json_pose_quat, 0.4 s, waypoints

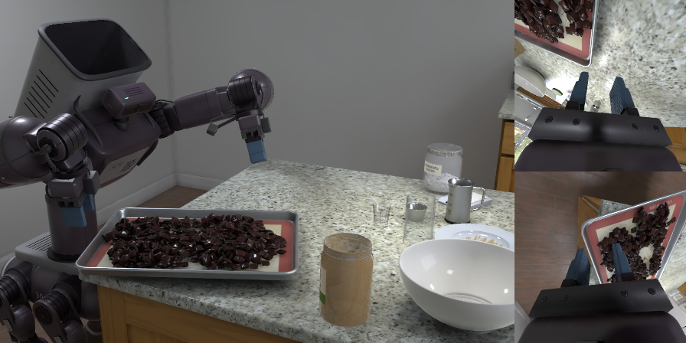R 656 -589 155, -12 25 -96, -36 89 27, 38. L 812 -114 160, 35 -21 -91, -36 87 -34, 37. Camera 1460 -1389 592, -43 85 -31, 89 45 -1
{"right": {"position": [0.656, -0.589, 0.155], "rotation": [0.035, 0.191, -0.972, -0.134], "gripper": 0.038}, "left": {"position": [0.812, -0.114, 0.160], "rotation": [0.150, -0.211, 0.955, -0.145], "gripper": 0.037}}

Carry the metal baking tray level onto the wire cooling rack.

{"done": true}
